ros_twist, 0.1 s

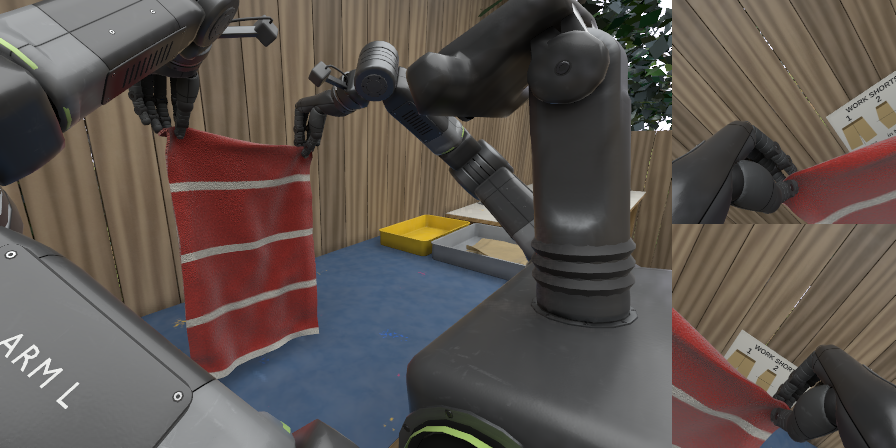R 573 -123 465, 46 5 -88, 89 0 46, 2, tips 13 33 125, 19 49 125, 4 50 126, -13 47 122, -28 49 109. L 574 118 509, 46 -5 -88, -89 0 -47, 1, tips 15 -37 125, 22 -54 126, 3 -50 127, -13 -47 121, -27 -49 109. Base. Camera 5 309 491, 71 -66 -26, -68 -73 -3

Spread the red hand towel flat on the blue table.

right_twist: {linear: {x: -0.015, y: 0.001, z: 0.007}, angular: {x: 0.00, y: 0.00, z: 0.00}}
right_gripper: {position: 0.000}
right_thumb: {thumb_x: 0.000, thumb_y: 0.000, thumb_z: 0.000}
right_index: {index_x: 0.000, index_y: 0.000, index_z: 0.000}
right_middle: {middle_x: 0.000, middle_y: 0.000, middle_z: 0.000}
right_ring: {ring_x: 0.000, ring_y: 0.000, ring_z: 0.000}
right_little: {little_x: 0.000, little_y: 0.000, little_z: 0.000}
left_twist: {linear: {x: -0.015, y: 0.001, z: 0.007}, angular: {x: 0.00, y: 0.00, z: 0.00}}
left_gripper: {position: 0.000}
left_thumb: {thumb_x: 0.000, thumb_y: 0.000, thumb_z: 0.000}
left_index: {index_x: 0.000, index_y: 0.000, index_z: 0.000}
left_middle: {middle_x: 0.000, middle_y: 0.000, middle_z: 0.000}
left_ring: {ring_x: 0.000, ring_y: 0.000, ring_z: 0.000}
left_little: {little_x: 0.000, little_y: 0.000, little_z: 0.000}
cmd_vel: {linear: {x: -0.139, y: -0.046}, angular: {z: 0.00}}
